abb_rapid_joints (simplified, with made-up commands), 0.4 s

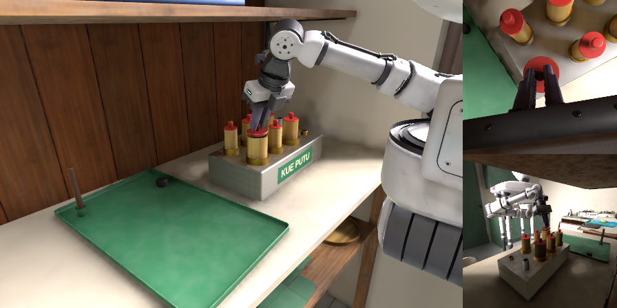R joints 78 97 -63 120 90 -93 -131, 696 -125 194, 43 -4 -90, -9 -100 1, 12. Torso joints 528. Base. Camera 154 345 420, 75 -53 -40, -59 -81 -3
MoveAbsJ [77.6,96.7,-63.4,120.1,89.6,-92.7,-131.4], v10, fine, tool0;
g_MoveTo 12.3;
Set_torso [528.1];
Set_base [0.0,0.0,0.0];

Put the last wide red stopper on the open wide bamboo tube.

MoveAbsJ [77.9,95.0,-65.4,121.3,87.5,-91.8,-131.1], v40, fine, tool0;
g_MoveTo 0.0;
